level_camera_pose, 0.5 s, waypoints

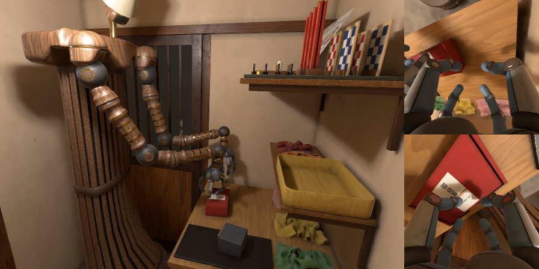R 64 703 1218, -16 99 7, -98 -16 14, 65, tips 0 -42 179, 43 0 179, 0 43 179, -43 0 179. L 175 649 1392, 5 96 -26, -23 26 94, 70, tips 0 45 179, 45 0 179, 0 -45 179, -45 0 179. Base. Camera 1624, 0 26 96, 100 -2 0
R516676554484599507402484514065t500500500i500500500m500500500r500500500 L544662598505596474477526594070t500500500i500500500m500500500r500500500 B500500500

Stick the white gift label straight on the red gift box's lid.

R515680554484598507402483514065 L544662598505596474477526594071
